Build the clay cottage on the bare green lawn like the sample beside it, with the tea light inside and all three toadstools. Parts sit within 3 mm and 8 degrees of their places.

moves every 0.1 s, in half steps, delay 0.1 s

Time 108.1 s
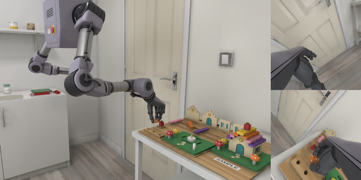C510 R526587510504600496564501577024t515527624i522566625m505566625r488542556l472539552e451519438 L416585665499600500419500442096t515512623i526395624m505394625r484394622l460398603e328524609

R517478455508500506500
R508488475
hold
hold
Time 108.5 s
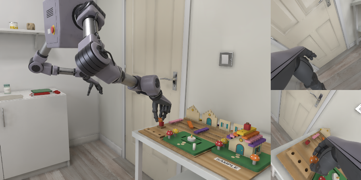C510 R529583502500600501564500577024t515527624i522566625m505566625r488542556l472539552e460505428 L416585665499600500419500442096t515512623i526395624m505394625r484394622l460398603e328524609

R500500500
hold
hold
B500495500
B500485500
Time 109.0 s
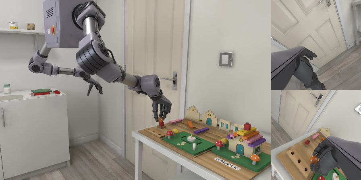C510 R529583502500600500564499577024t515527624i522566625m505566625r488542556l472539552e461505428 L416585665499600500419500442096t515512623i526395624m505394625r484394622l460398603e328524609

B500470500
B499456500
B499446500
B499439501
